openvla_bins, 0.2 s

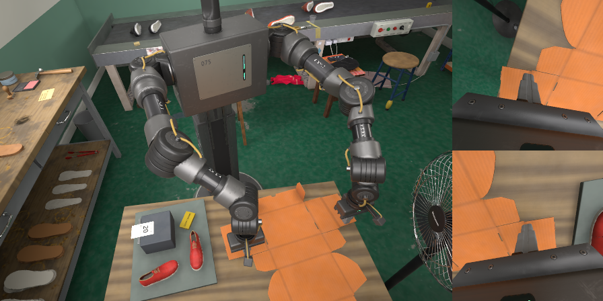R 70 343 864, 8 69 72, -96 24 -12, 0. L 434 251 913, 7 69 72, -96 24 -13, 0. Base. Camera 919, -8 -69 -72

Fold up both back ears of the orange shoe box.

129 134 124 128 128 128 0 130 133 124 128 128 128 0 128 128 128
